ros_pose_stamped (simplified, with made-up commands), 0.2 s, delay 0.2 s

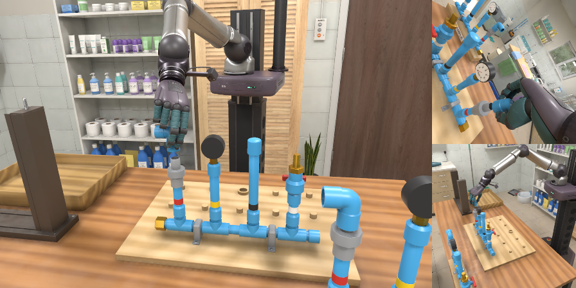R 787 70 1010, 27 -14 -95, 77 62 12, 22, tips 15 26 124, 23 64 125, 6 63 125, -10 43 56, -22 42 51. Base. Camera 1358 402 1243, -87 -35 -35, -36 93 -3
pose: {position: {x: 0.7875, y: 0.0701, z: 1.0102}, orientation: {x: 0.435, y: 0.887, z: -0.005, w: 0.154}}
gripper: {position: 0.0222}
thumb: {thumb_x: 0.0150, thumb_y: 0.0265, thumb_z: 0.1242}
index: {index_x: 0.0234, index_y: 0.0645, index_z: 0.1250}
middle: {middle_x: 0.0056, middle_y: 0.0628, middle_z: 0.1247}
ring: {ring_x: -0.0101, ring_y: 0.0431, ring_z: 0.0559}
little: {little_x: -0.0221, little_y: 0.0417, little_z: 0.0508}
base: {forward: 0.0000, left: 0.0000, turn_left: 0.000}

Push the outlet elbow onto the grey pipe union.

pose: {position: {x: 0.7895, y: 0.0711, z: 1.0060}, orientation: {x: 0.429, y: 0.890, z: -0.004, w: 0.158}}
gripper: {position: 0.0076}
thumb: {thumb_x: 0.0157, thumb_y: 0.0395, thumb_z: 0.1212}
index: {index_x: 0.0225, index_y: 0.0579, index_z: 0.1231}
middle: {middle_x: 0.0063, middle_y: 0.0574, middle_z: 0.1227}
ring: {ring_x: -0.0102, ring_y: 0.0433, ring_z: 0.0558}
little: {little_x: -0.0217, little_y: 0.0417, little_z: 0.0507}
base: {forward: -0.0001, left: 0.0000, turn_left: 0.000}
